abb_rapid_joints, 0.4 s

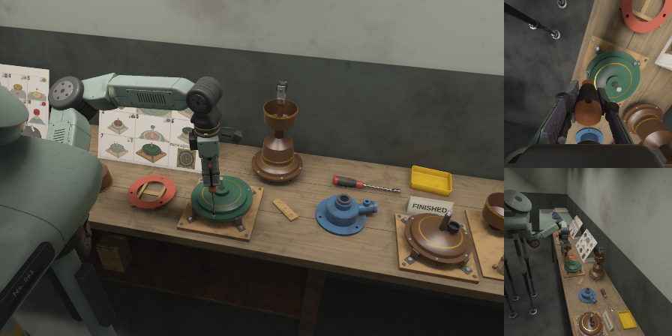R joints -25 113 70 114 60 97 -25, 532 -250 226, 0 0 -100, 94 33 0, 31. Torso joints 595. Base. Camera -224 -529 934, 74 16 -65, 22 -98 1
MoveAbsJ [-24.8,113.3,69.7,114.2,60.4,97.3,-25.1], vmax, fine, tool0;
g_MoveTo 30.5;
Set_torso [595.5];
Set_base [0.0,0.0,0.0];

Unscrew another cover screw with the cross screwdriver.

MoveAbsJ [-25.4,113.9,70.1,114.5,60.0,96.6,-78.7], vmax, fine, tool0;
g_MoveTo 21.3;
Set_torso [593.8];
Set_base [0.0,-0.2,0.0];
